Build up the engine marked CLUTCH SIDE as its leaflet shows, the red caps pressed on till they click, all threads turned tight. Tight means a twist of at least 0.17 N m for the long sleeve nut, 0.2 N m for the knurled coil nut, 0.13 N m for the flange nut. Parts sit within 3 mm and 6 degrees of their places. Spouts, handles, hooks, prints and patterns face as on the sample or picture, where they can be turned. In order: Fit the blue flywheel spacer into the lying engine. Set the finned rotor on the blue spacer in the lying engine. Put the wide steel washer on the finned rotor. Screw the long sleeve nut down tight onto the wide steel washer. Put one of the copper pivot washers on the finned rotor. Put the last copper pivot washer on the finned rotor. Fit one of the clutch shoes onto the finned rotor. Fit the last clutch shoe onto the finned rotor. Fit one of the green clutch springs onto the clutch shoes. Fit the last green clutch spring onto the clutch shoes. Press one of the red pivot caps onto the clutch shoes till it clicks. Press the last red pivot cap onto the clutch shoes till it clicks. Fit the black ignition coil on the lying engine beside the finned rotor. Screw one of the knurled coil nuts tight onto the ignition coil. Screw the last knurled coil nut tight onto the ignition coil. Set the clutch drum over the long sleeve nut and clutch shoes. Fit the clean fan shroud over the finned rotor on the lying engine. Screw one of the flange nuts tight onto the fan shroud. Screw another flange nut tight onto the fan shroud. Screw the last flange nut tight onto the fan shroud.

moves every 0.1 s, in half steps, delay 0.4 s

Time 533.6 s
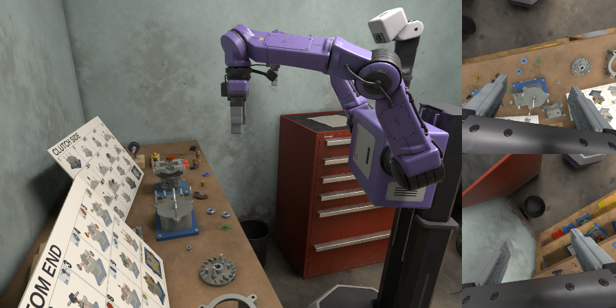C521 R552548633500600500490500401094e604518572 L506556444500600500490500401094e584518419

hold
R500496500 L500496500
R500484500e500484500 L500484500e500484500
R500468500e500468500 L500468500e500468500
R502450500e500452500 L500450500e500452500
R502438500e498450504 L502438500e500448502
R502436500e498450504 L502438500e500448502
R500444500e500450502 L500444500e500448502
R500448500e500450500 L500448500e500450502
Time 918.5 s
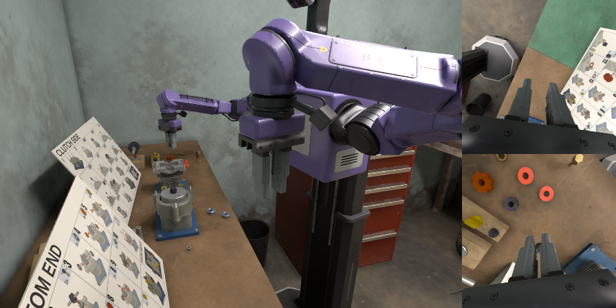C521 R426610558500600500592500460011e502572590 L521561356500600500416500445026e603524351

hold
R500500500
hold
L501500498
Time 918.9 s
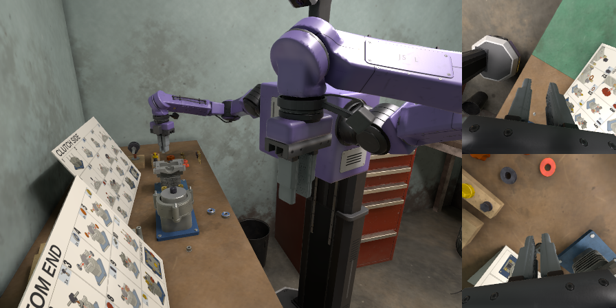C521 R422610550500600500594500465011e496572586 L528561354500600500420500440026e610524353

hold
hold
R503494483500484500500
R507488462500464500500
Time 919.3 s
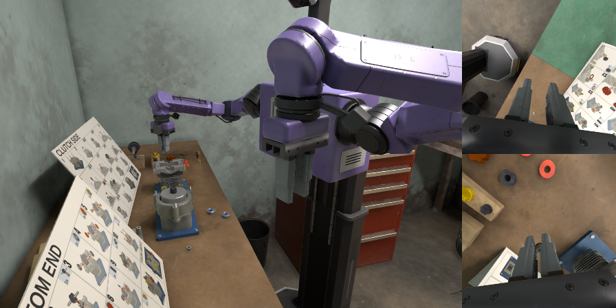C521 R423610551500600500593500464011e497572586 L528561354500600500420500440026e610524353

R511480434500436500500
R514474414500418500500
R516470404500404500500e461468490
R517470397500400500500
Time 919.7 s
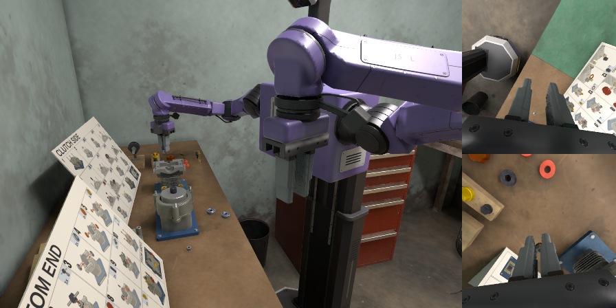C521 R423610549500600500595500469011e496571586 L527561354500600500420500440026e610524353

R518476396498398499500
R519482394498396499500
R519488391497396501500
R519492391497396501500
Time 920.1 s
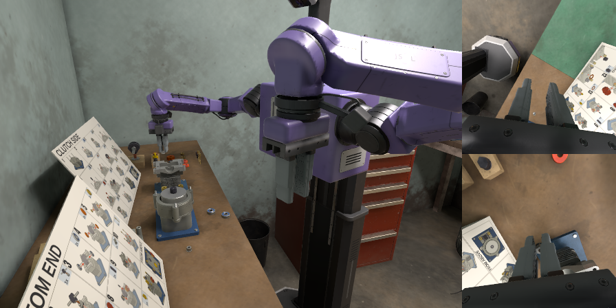C521 R425605535500600501598500518011e489565584 L528561354500600500420500440026e610524353

R517496390497396501500e445390449
R517498390498396499500
R519500387498396499500
R519498387497396501500
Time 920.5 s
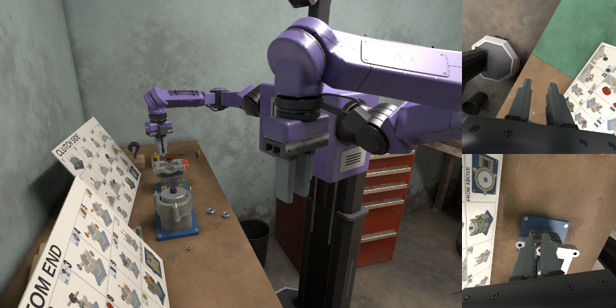C521 R428602518500600501574499567011e482555581 L528561354500600500420500440026e610524353

R518498389497396501500
R518496389497396501500
R518496389498398499500
R518496389498398499500e461484412
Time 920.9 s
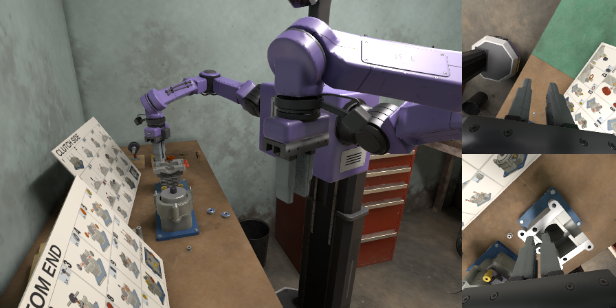C521 R431602497500600502512498599011e470532567 L528561354500600500420500440026e610524353

R518498389498396499500e463498413
R518498389496396500500
R519498391496398500500
R518498396498404499500
